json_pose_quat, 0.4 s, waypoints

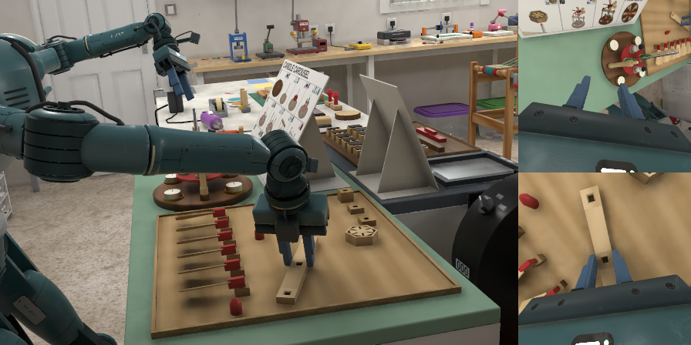R 588 -308 29, 14 31 -94, 92 -39 0, 27. L 434 381 213, 25 -51 -82, -44 -82 37, 48. Base. Camera 429 -1167 450, 12 95 -29, 99 -14 -8
{"right": {"position": [0.588, -0.308, 0.029], "rotation": [0.094, -0.822, -0.543, -0.146], "gripper": 0.027}, "left": {"position": [0.434, 0.381, 0.213], "rotation": [0.235, 0.936, -0.191, 0.179], "gripper": 0.048}, "base": [0.000, 0.000, 0.000]}

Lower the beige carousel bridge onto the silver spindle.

{"right": {"position": [0.588, -0.287, 0.063], "rotation": [0.095, -0.817, -0.550, -0.144], "gripper": 0.016}, "left": {"position": [0.433, 0.382, 0.213]}}
